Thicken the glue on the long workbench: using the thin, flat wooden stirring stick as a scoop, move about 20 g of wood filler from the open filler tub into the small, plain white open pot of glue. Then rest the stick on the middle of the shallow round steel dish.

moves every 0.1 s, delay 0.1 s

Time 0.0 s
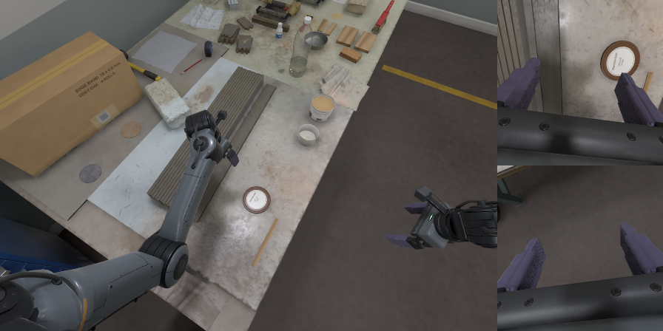C562 R602666294483595526564491576094e617578205 L478689360521597510582488444094e451646268 E530562

hold
E490501
E464502
E433504
E409506
E403507
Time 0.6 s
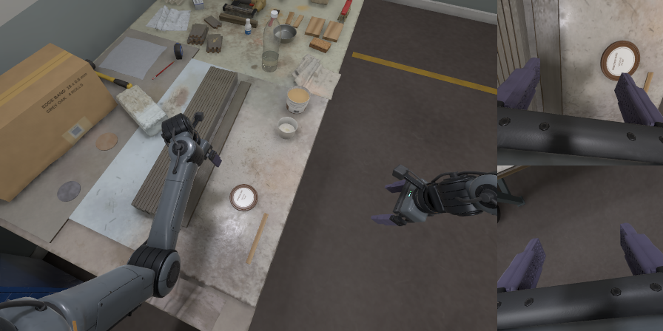C562 R595665306479595523554491584094e622577220 L463688355519597513589488455094e449645260 E520563

E418505
E449503
hold
hold
hold
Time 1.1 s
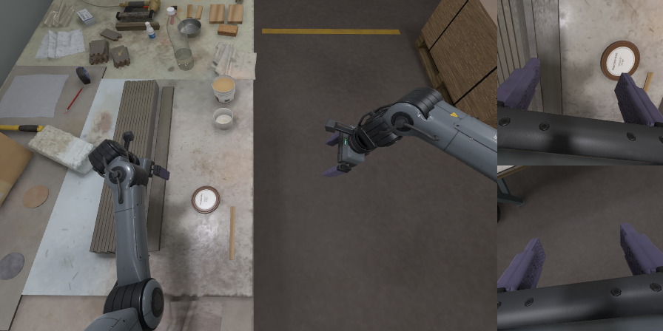C564 R559669336472595514519491598094e615580267 L418691333513597519599488491094e440648240 E500564

hold
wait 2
R493504495501504501493
R484509490503508503486
R472517482504514505500
R462522476506520507479
